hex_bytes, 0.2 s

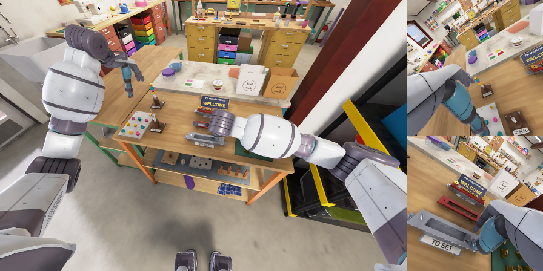R 78 574 454, 0 100 1, 31 -1 95, 11, tips 21 36 154, 23 81 155, 9 55 81. L -341 378 616, 0 100 0, -6 0 -100, 119, tips 21 13 152, 30 -130 154, 6 -130 154. Base. Camera 1477, 0 79 62, 100 0 0

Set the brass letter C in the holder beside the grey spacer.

7028137818037FCB34E788008008008008008008007FA845800800800800800800000800800800800800800800800800800800800
